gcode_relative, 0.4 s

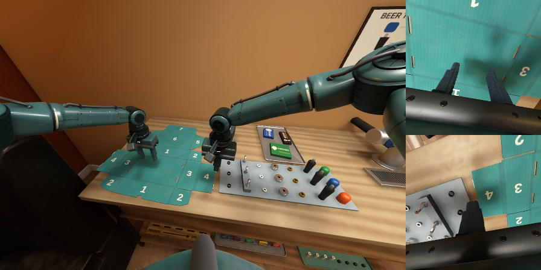R 460 -51 106, 1 2 -100, 21 98 2, 0. L 547 245 72, 0 -1 -100, 20 98 -1, 50. Base. Camera 117 0 512, 81 0 -59, 0 -100 0

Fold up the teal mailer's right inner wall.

T1 G91 G1 X1.4 Y-1.3 Z-32.1 A0.0 B0.0 C0.0 S0.2
T2 G91 G1 X3.1 Y5.5 Z-53.4 A0.0 B-0.3 C0.0 S50.4
